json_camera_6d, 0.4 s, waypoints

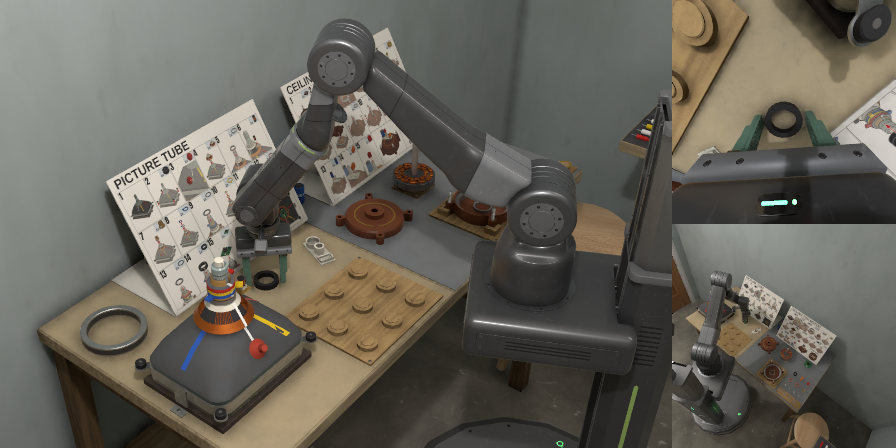R -146 111 1892, 1 81 58, -99 8 -10, 61. Base. Camera 1198, 0 -81 -58
{"arm": {"position": [-0.146, 0.111, 1.892], "rotation": [0.128, 0.574, -0.809, -0.992, 0.078, -0.101], "gripper": 0.061}, "base": [0.000, 0.000, 0.000]}

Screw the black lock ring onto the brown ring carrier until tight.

{"arm": {"position": [-0.146, 0.111, 1.892], "rotation": [0.128, 0.575, -0.808, -0.992, 0.078, -0.102], "gripper": 0.041}, "base": [0.000, 0.000, 0.000]}
